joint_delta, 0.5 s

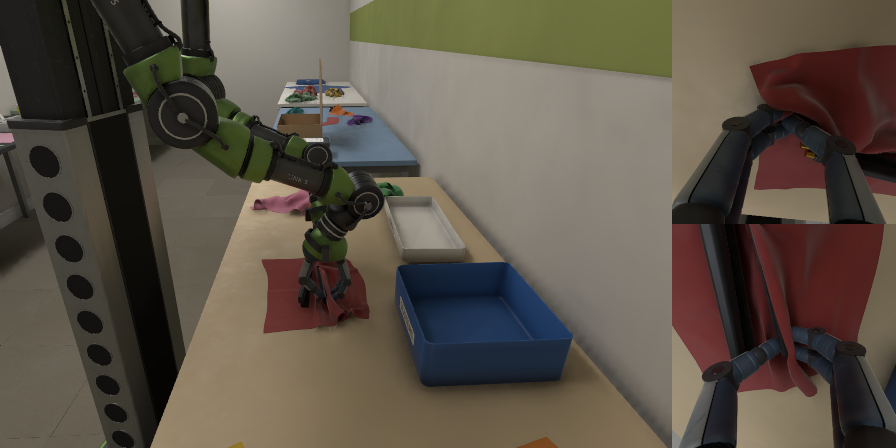R joints -26 16 51 9 -106 12, 406 -45 21, 0 0 -100, 97 23 0, 8, tips 0 -11 141, 12 14 144, -12 14 145. L joints -6 -14 84 43 -58 97, 363 130 17, 0 0 -100, 35 -94 0, 0, tips 0 6 143, 12 -1 147, -12 2 144. Torso joints 803. Base. Camera 567 -796 524, -17 90 -40, 98 18 0

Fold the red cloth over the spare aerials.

R500500501500500500492t500512496i500488497m500488496 L500501498500500499500t500476486i500521488m500514491
